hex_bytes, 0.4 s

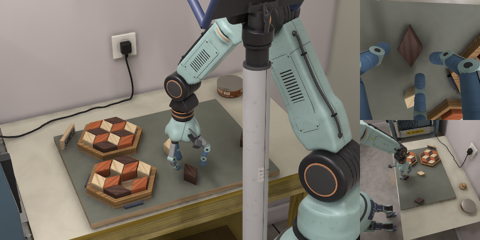R -2 1031 1340, -1 100 -1, -100 -1 9, 54, tips 0 -56 147, 22 12 146, -21 12 146. Base. Camera 1111, -1 55 83, 100 1 0

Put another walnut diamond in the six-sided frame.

7EC7CC8238158027FCA338008287FD7E67F48068197ED806800800800
